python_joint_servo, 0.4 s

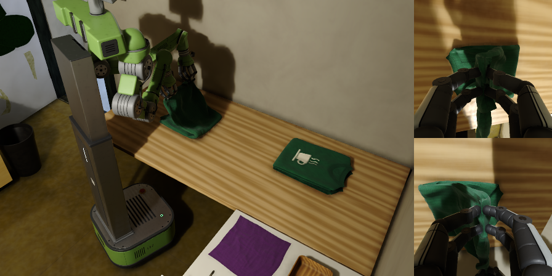R joints -37 -42 77 88 122 150 47, 338 14 226, 10 14 -98, -35 93 10, 1, tips 18 -9 143, 18 7 143, -18 10 144, -18 -8 143. L joints -8 -11 79 45 139 138 -111, 526 90 225, 7 -19 -98, 33 -92 20, 3, tips 18 9 143, 18 -9 143, -18 -7 143, -18 10 143. Torso joints 771. Base. Camera -470 -1474 1305, 45 63 -64, 81 -58 0
right.servo_j([-0.651, -0.732, 1.350, 1.534, 2.121, 2.613, 0.817])
right.gripper.move(0.001)
right.move_thumb(0.018, -0.009, 0.143)
right.move_index(0.018, 0.007, 0.143)
right.move_middle(-0.018, 0.010, 0.144)
right.move_ring(-0.018, -0.008, 0.143)
left.servo_j([-0.140, -0.191, 1.386, 0.785, 2.419, 2.400, -1.929])
left.gripper.move(0.003)
left.move_thumb(0.018, 0.009, 0.143)
left.move_index(0.018, -0.009, 0.143)
left.move_middle(-0.018, -0.007, 0.143)
left.move_ring(-0.018, 0.010, 0.143)
torso.move(0.771)
base.move(0.000, 0.000, 0.000)

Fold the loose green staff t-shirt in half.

right.servo_j([-0.665, -0.711, 1.317, 1.541, 2.131, 2.597, 0.842])
right.gripper.move(0.000)
right.move_thumb(0.018, 0.018, 0.126)
right.move_index(0.018, -0.030, 0.115)
right.move_middle(-0.018, -0.031, 0.114)
right.move_ring(-0.018, 0.031, 0.115)
left.servo_j([-0.123, -0.212, 1.373, 0.815, 2.450, 2.375, -1.926])
left.gripper.move(0.000)
left.move_thumb(0.018, -0.018, 0.126)
left.move_index(0.018, 0.028, 0.116)
left.move_middle(-0.018, 0.028, 0.116)
left.move_ring(-0.018, -0.029, 0.116)
